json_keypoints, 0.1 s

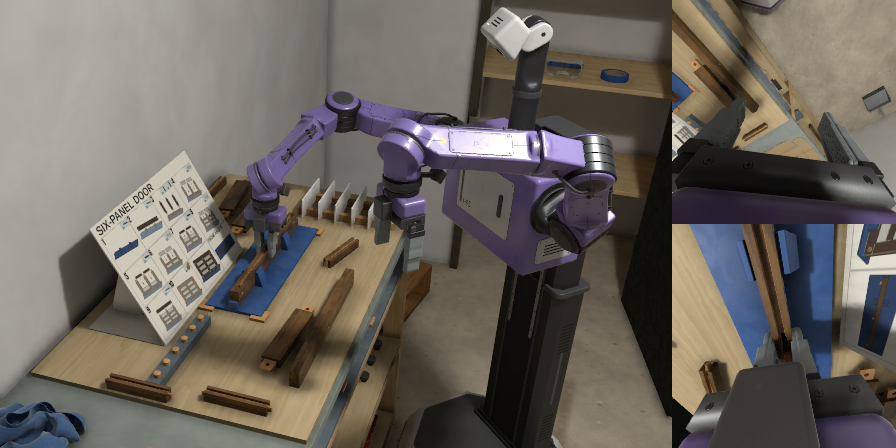R 575 -269 911, 0 0 -100, 72 -69 0, 22. L 528 255 1192, 0 0 -100, 0 100 0, 94. Base. Camera 1187 1268 1924, -40 -77 -49, -89 45 3
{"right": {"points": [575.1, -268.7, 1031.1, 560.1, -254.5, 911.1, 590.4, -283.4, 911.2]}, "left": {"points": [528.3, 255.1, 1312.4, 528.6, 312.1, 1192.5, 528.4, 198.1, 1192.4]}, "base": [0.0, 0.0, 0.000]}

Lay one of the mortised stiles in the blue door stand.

{"right": {"points": [574.4, -268.5, 1031.0, 553.0, -248.0, 910.9, 596.4, -289.3, 911.0]}, "left": {"points": [528.2, 255.2, 1312.5, 528.4, 312.1, 1192.5, 528.3, 198.1, 1192.5]}, "base": [0.0, 0.0, 0.001]}
